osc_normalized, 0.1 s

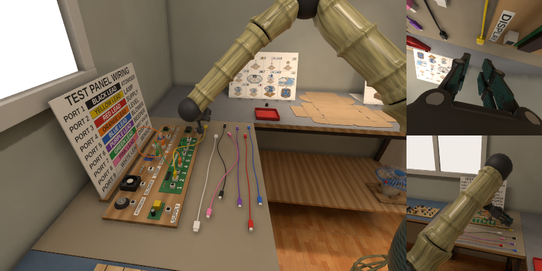R 740 -529 63, -7 -87 -49, 100 -8 0, 27. Camera 600 305 462, 15 -85 -51, -98 -17 0

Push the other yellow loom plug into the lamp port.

[0.001, -0.001, -0.004, 0.000, 0.000, 0.000, 0.52]
